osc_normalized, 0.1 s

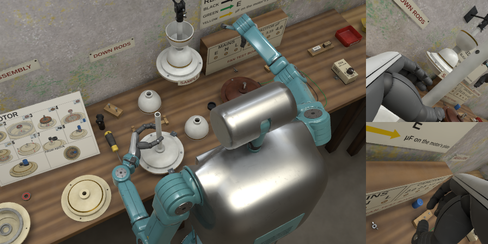R 620 -407 1094, 0 0 -100, 48 -88 0, 13, tips 17 27 106, 17 67 108, 6 44 74. L 407 133 1054, 0 -100 -3, -100 0 -1, 44, tips 15 -17 124, 21 -76 125, 4 -76 126. Base. Camera -373 444 2452, 47 -26 -84, -46 -89 1

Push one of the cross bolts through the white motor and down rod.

[0.000, 0.000, 0.000, 0.000, 0.000, 0.000, 0.74, 0.000, 0.000, 0.000, 0.000, 0.000, 0.000, 0.000, 0.000, 0.000, 0.000, 0.065, 0.003, 0.000, 0.000, 0.000, 0.09, 0.000, 0.000, 0.000, 0.000, 0.000, 0.000, 0.000, 0.000, 0.000, 0.000, 0.000, 0.000]
